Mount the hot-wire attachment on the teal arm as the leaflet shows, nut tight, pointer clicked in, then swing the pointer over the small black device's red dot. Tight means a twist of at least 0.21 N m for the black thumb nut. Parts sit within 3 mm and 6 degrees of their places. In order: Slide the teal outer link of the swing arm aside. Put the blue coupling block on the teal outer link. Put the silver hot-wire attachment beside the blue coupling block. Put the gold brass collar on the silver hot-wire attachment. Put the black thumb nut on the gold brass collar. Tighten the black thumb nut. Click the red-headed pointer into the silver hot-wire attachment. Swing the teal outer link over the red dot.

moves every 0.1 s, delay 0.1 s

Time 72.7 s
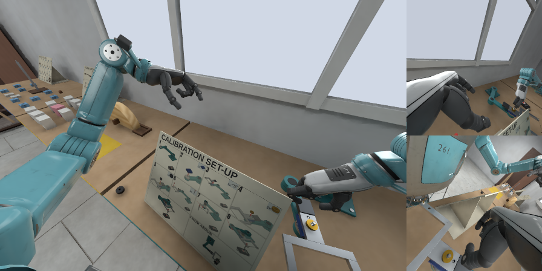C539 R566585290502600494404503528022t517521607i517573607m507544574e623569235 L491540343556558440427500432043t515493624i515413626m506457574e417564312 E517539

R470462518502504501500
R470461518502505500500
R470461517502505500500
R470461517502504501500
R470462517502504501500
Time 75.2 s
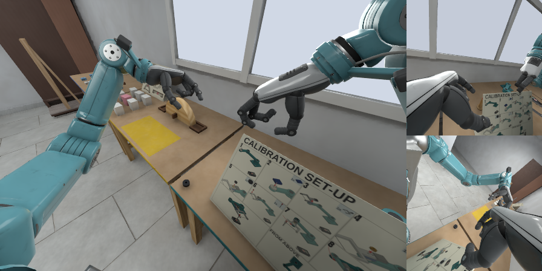C539 R534543309500600499410501543022t517521607i517573607m507544574e601543273 L491540343556557440427501432043t515493624i515413626m506457574e418564312 E517539

B498508507
hold
hold
hold
hold
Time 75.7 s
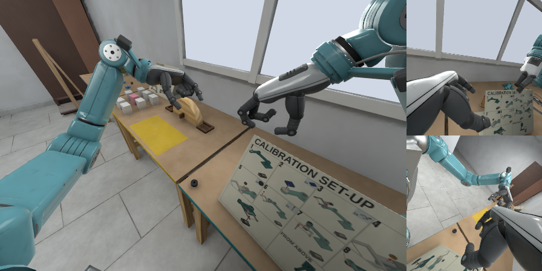C539 R534543309500600499410500543022t517521607i517573607m507544574e600543273 L490540343556558440427500432043t515493624i515413626m506457574e417564312 E517539

hold
hold
E497500
E479501
E449502
E416503
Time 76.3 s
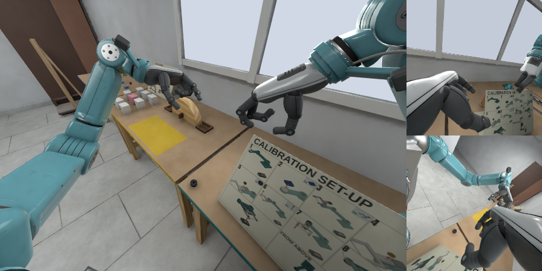C539 R532543310500600499409500541022t517521607i517573607m507544574e599543275 L488540342557558442428500430043t515493624i515413626m506457574e415564310 E516539

E393504
E389504
E404503
E437502
hold
